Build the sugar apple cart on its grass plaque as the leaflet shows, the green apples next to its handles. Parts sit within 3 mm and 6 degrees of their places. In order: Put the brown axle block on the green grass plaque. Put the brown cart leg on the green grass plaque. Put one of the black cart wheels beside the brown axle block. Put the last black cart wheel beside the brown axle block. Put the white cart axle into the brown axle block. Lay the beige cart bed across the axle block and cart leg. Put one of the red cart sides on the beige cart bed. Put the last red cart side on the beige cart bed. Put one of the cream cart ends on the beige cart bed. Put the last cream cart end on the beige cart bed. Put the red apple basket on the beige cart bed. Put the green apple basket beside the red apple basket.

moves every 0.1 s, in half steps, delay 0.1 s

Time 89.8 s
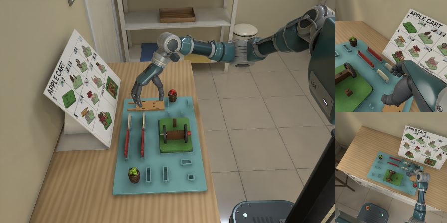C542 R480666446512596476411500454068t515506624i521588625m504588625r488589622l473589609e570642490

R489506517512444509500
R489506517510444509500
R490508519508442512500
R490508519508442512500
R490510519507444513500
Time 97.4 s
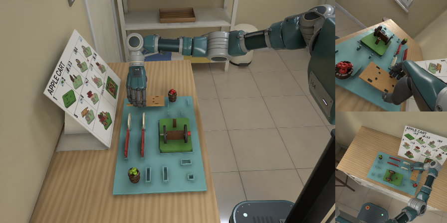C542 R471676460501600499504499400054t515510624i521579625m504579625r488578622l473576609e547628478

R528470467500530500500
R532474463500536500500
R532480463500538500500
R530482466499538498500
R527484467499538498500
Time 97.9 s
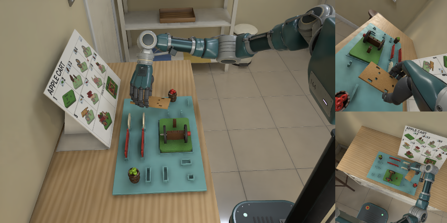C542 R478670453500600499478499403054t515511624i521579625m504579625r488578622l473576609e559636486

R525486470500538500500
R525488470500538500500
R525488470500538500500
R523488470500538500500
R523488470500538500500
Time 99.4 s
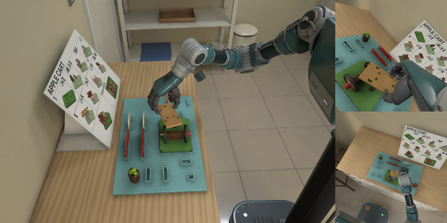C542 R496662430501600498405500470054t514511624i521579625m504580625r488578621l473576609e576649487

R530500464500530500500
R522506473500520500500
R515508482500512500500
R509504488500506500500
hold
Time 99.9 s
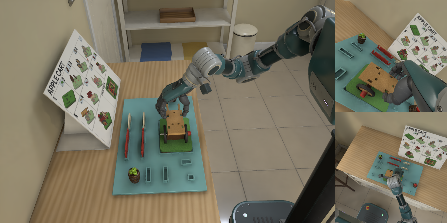C542 R502663423500600498400500494054t514511624i521579625m504580625r488578621l473576609e576655479

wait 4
R502500499
hold
hold
hold
R501500497
R502502499500502500500
R502504499
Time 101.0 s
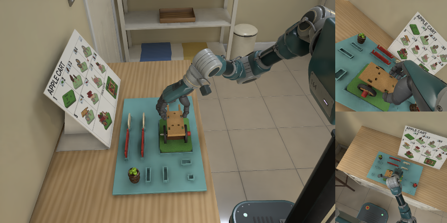C542 R502664423500600498400500495054t514511624i521579625m504580625r488578621l473576609e576655479

R502506499500502500500
R502508499
R501508497t501513499i499494500m500496499r500499500
R501508497
R503510497
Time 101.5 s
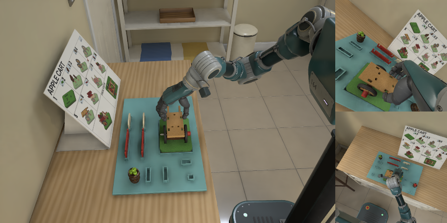C542 R502666423500600498400500495054t515511624i521579625m504580625r488578621l473576609e577655479

R504510499
R502510499501502502500
R502510499
R501510497
R501510497
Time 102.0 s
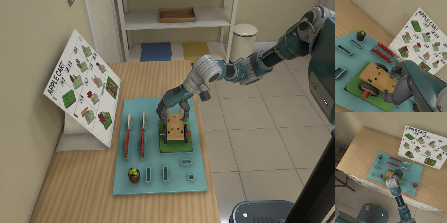C542 R502669423499600499400499496054t515511624i520579626m504579625r488578621l473576609e579656479

R501510497
hold
R502502499
hold
hold
R501498497
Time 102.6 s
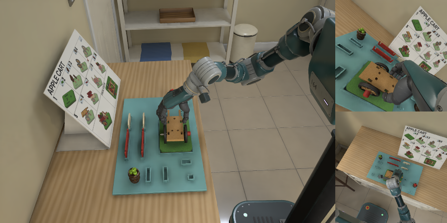C542 R502670423499600498400499496054t515511624i520579626m504579625r488578621l473576609e580657479

hold
hold
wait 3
R504500499
R506500498
hold
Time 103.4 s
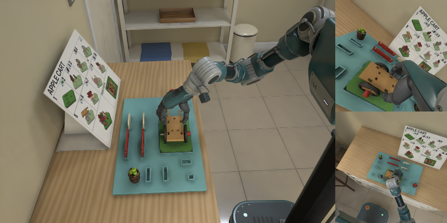C542 R503670423499600498400499496054t515511624i520579626m504579625r488578621l473576609e580657479

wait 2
R501500497t500506500i500497500m500498500
Rt500501500i500500501m500499500r500499500
Rt500499500i500501500m500501500r500501500l500501500
Rt500499500i500502500m500502500r500502500l500502500
Rt500498500i500502499m500503500r500503500l500503500
Rt500497500i500503500m500503500r500504500l500504500
Rt500492500i500509500m500509500r500511500l500512500
Rt500495500l500513499
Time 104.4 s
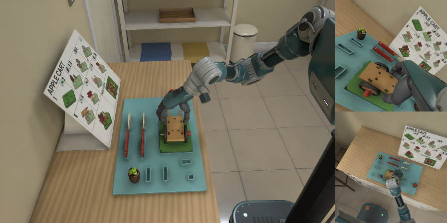C542 R503670423500600499400500496061t515507624i520583626m504583625r488582621l473580609e580657479

Ri501505500
hold
R502492499l500501500
R504482499
R504474499l500501500
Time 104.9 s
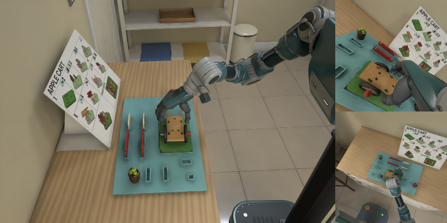C542 R503669423499600498400499496072t515503624i521590626m504590625r487590621l472592608e579656479

R503474497
R501470497
R501466497
R501470497
R503484497
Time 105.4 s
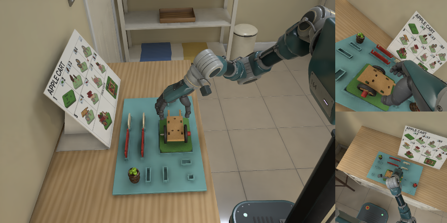C542 R503662423499600498400499496072t515503624i521590626m504590625r487590621l472593608e575655479

hold
hold
hold
B496501500
B484506500
R504498499 B469512500
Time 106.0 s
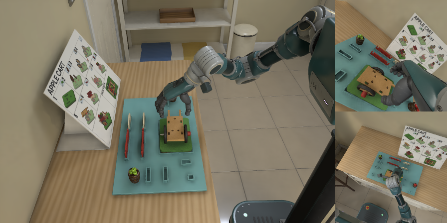C542 R503661423500600498400500496072t515503624i521590626m504590625r487590621l472593608e577655478

B457516500
B452518499
B456516499
B468512500
B486505501
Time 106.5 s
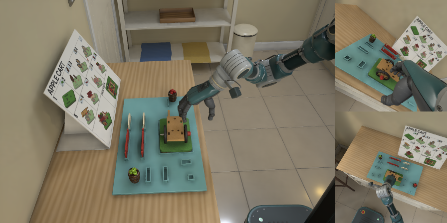C542 R525660415499600499400499496072t515503624i521590626m504590625r487590621l472593608e596655471

hold
hold
hold
hold
hold
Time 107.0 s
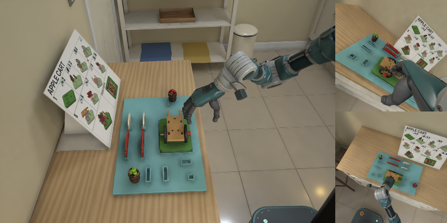C542 R526661415500600498400500496072t515503624i521590626m504590625r487590621l472593608e598655470

hold
hold
hold
Ri500501500
Rt500497500i500505500m500502500r500495500l500499501
Rt500492500i501509500m501507500r500474493l502483503
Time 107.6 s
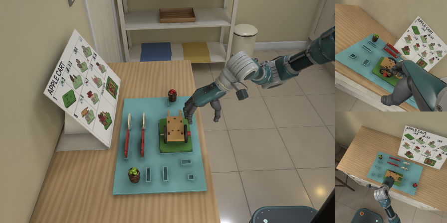C542 R527661414500600498400499496073t515503624i521590626m504590625r487590621l472593608e599655470

Rt500488499i502510499m502512500r502453470l505460494
Rt500488499i502510499m502513500r502458453l507447468
Ri502507499m502509500r502477455l504465451
Rm501505500r501495474l502487462
Ri500501500
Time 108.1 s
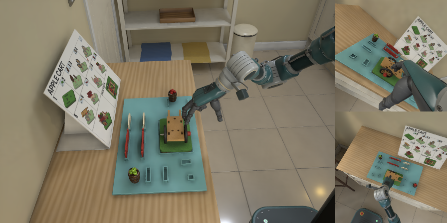C542 R527661414499600498400499496096t515488623i523605625m506605625r490540577l479537580e599655470

Rr500501497
R497496497t500509502i500495501m500495500r500500498l500501496
R482488498496500499500t500515502i500489501m500489500r500500499
R461484497491500499500t500515501i500487501m500489500
R435488496485500499500t500511500i500489500m500489500
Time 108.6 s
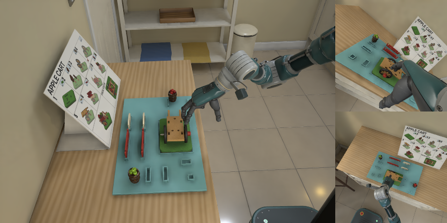C542 R525660414500600497400500496090t515495625i524599626m506601626r490540566l478539560e598654469

R417496493477502500500t500509500i500490500m500488500
R406500493470502500500t500511500i500490500m500488500
R402504494466502501500t500512500i500490500m500488500
R405510495466502501500t500509500i500490500m500488500
R405516495466502501500t500509500i500489500m500488500
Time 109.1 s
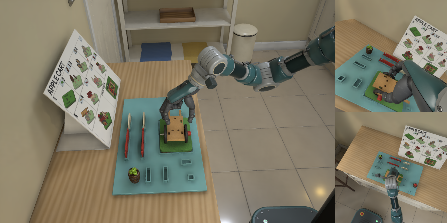C542 R501659412501596473400501497051t515515625i524580626m506581626r490540566l478539560e587653461

R404520494466502499500t500499500i500498500m500499500
R410526492468502501500t501505499i500496499m500497499r500500499l501500499
R420530490473502503500t500502500i500496500m500496500r501500500l501500500
R441532489482502502500t500505500i500495500r501500500
R465528491488502502500t500501500i500499500m500499500r500500501
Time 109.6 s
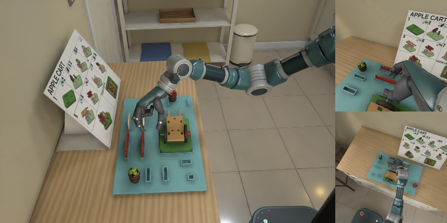C542 R480665409502587450400501498037t515521624i524572625m506573625r490540566l479539559e580650454

R485524493t500507499i500497499m500497499r499500499l500500499
R494514496t500501500i500499500m500499500r499500500l500501500
R499506496498500501500t500501500
Rl500500501
R502500499500500500500
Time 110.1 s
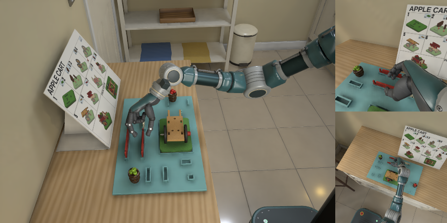C542 R475670408502584445400501498029t515525624i524569625m506569625r490540566l479539559e577649450

hold
hold
hold
R502518495t500505500i500494500m500495500
R502536495
R502538493t500505500i500494500m500494500
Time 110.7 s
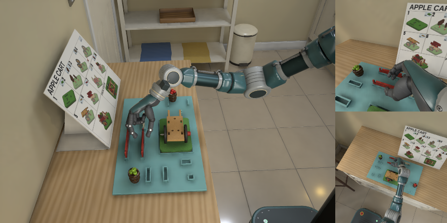C542 R474674408502584445400501498023t515528624i524565626m506566626r490540566l479539560e578650450

R501522496t500504500i500494500m500494500
R502510495t500504500i500494500m500494500
R503502497t500504500i500494500m500494500
Rt500504500i500494500m500494500
Rt500504500i500494500m500494500
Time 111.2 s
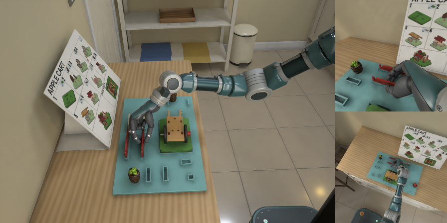C542 R474677407502584445400501498010t515533624i524557626m506558626r490540566l479539560e579651449

Rt500505500i500494500m500494500
Rt500505500m500495499
Rt500503499i499497499m500498499
Rt500507497i499496498m499497498r500500498l500500498
Rt501510496i499495497m499496497r500500497l501500497
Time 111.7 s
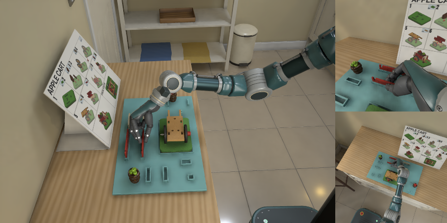C542 R474677407502584445400501498002t515536625i524552626m506553626r490540566l479539560e579651449

Ri499496498
R504496499t501510497i499495498m500495498r500500497l501501497
R504478499r500500497
R504456501i498494498l501500498
R514444504r500500497l500500498
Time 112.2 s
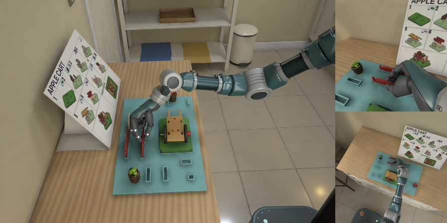C542 R475673407502584445400501498001t515537624i524552625m506553626r490540561l479540555e578650450

R532444512
R557444522500502500500r500501497l500500498
R576442530
R586456533r500501498l500501498
R581474531
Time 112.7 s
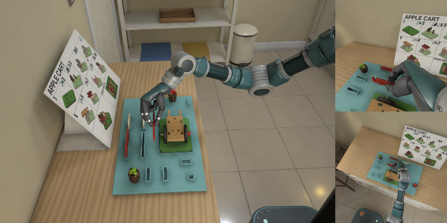C542 R487660413500584445400500500001t515536624i523552626m506552626r490541558l479540553e584652457

R556500520
R529516511r500501499l500501499
R513518502
R506512500
Rr499502499
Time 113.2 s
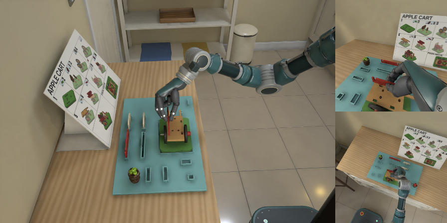C542 R497661417501583445400500499001t515536624i523552626m506552626r490542556l478542551e594656463

R504500499
hold
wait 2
R504502499503502501500
R504506499
R503506497501502502500
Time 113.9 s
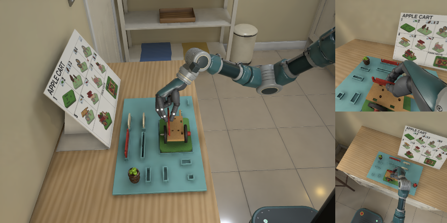C542 R497662417500584446400500500001t515536624i523552626m506552626r490543556l478542551e595656463

R503504497501502502500
hold
R501498497
hold
hold
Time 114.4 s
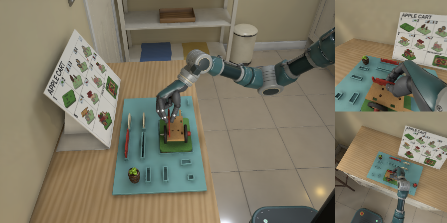C542 R497663417499584446400499501001t515536624i523552626m506552626r489543556l478542551e595657463

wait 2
R501500497
R499502498
R499506498
R502506499
R504508499
